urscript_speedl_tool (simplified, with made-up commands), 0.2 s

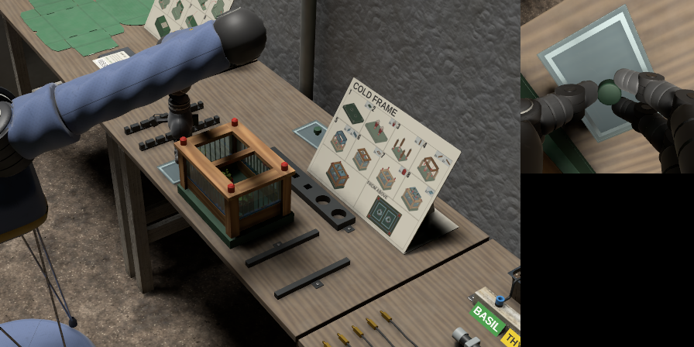R -228 1421 1908, 0 100 -1, -5 1 100, 12, tips 0 -19 176, 15 16 178, -15 16 178. Base. Camera 2237, 0 61 79, 100 1 0

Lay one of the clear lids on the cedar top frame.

speedl(in_tool([0.001, 0.001, -0.083, 0.00, 0.00, 0.00]), a=5)
rq_move(255)
set_thumb([0.000, 0.000, 0.000])
set_index([0.000, 0.000, 0.000])
set_middle([0.000, 0.000, 0.000])
set_base([0.000, 0.000, 0.00])
